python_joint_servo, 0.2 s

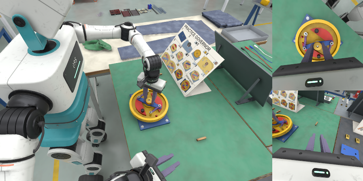R joints -4 58 11 124 -110 59 -6, 500 -302 157, 69 40 -60, 50 -86 0, 21. L joints 83 18 -86 92 -97 92 -50, 452 33 83, 0 -1 -100, -84 55 0, 36. Torso joints 394. Base. Camera 359 -446 735, 3 65 -76, 100 -5 0
right.servo_j([-0.068, 1.013, 0.198, 2.167, -1.914, 1.038, -0.099])
right.gripper.move(0.021)
left.servo_j([1.444, 0.310, -1.494, 1.604, -1.688, 1.605, -0.866])
left.gripper.move(0.036)
torso.move(0.394)
base.move(0.000, 0.000, 0.000)

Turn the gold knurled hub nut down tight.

right.servo_j([-0.068, 1.013, 0.200, 2.169, -1.914, 1.038, -0.098])
left.servo_j([1.445, 0.314, -1.496, 1.610, -1.687, 1.605, -0.898])
left.gripper.move(0.000)
